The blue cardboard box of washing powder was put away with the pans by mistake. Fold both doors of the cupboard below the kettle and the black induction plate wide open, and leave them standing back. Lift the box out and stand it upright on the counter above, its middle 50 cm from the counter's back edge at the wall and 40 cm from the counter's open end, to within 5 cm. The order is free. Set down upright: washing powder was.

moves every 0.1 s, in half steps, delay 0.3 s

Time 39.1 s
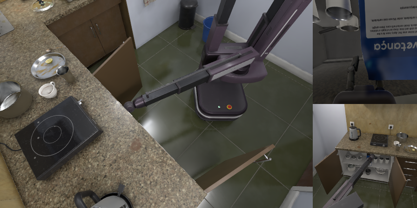C562 R419736325442542430577500436028e469716371

hold
R500500500500500500472
hold
hold
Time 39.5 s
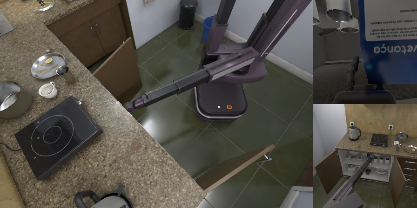C562 R419737325443544431577500436028e469716370

hold
hold
hold
hold
hold
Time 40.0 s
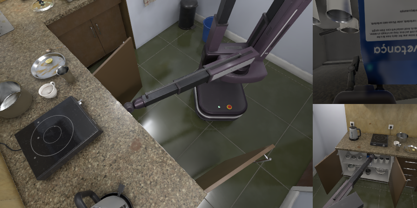C562 R419737325442544431577500436017e469716370

hold
hold
R509492502497500503500
R517484505492500506500
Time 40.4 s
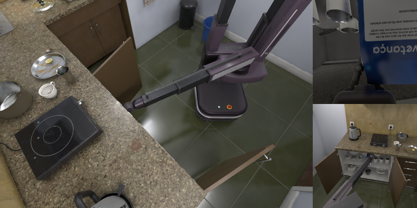C562 R419737325443544431577500436003e469716370

R523476505489500509500
R523472505486500509500
R526470504485500508500
R522472506485500508500
R513478504
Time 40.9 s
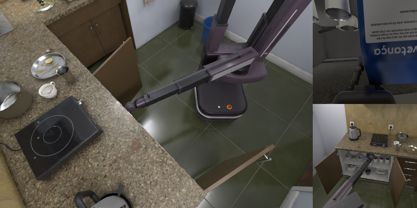C562 R422735325441539430577502436004e474716372

R506482503493500502500
R501484501493500502500
hold
R501492501493500502500
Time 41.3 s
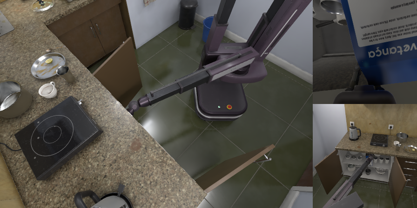C562 R425732326440533427577501436005e477715373

hold
R504490501493500502500
hold
hold
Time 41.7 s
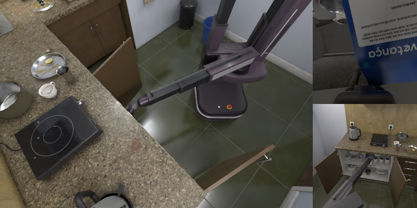C562 R425732326439532427577501436005e477716373

hold
hold
R501490501493500502500
R504488501
hold
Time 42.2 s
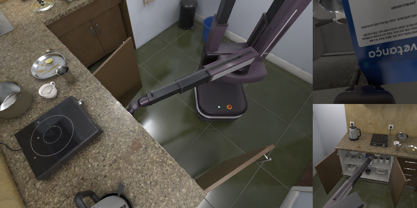C562 R426731326440532427577501436005e477716373

hold
R501490501
hold
R504488504
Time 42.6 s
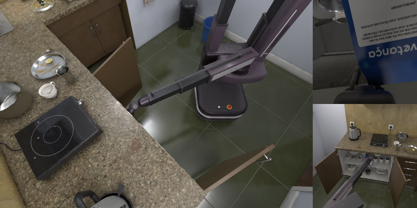C562 R426731326439531427577501436005e478716374

R515488516
R526488531
R539490546
R548490557
R556488567
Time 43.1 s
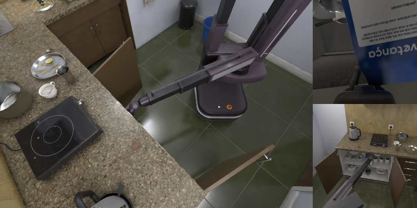C562 R427731328439531427577500436005e480716377

R559488569
R562488569
R560488571
R559488572
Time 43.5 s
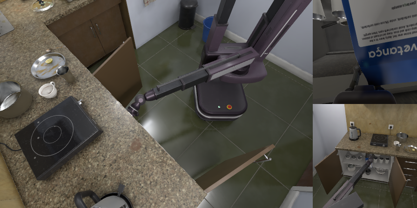C562 R438732341440531427577500436005e492716389

R559488569
R559488569
R559488569
R560490568
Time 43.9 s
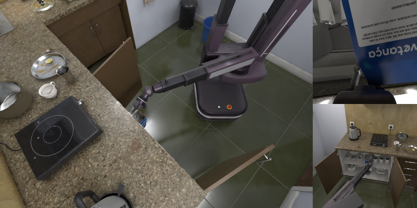C562 R451731356440531427577500437005e505716403

R559490566
R554488562
R544488553
R535488539
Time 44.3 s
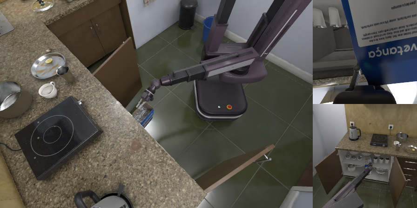C562 R463732371440531427577500437005e518716416

R523490526
R512490514
hold
hold
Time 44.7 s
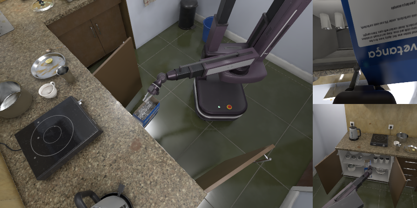C562 R472731382440531427577501437005e526716425

hold
hold
hold
R503488500
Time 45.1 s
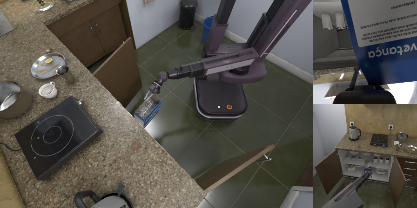C562 R472731382439531427577500436005e526716425

R503482500e503490500
R501476501e501482501
R501468501e501476501
R501462501e501470501
R501456501e501464501
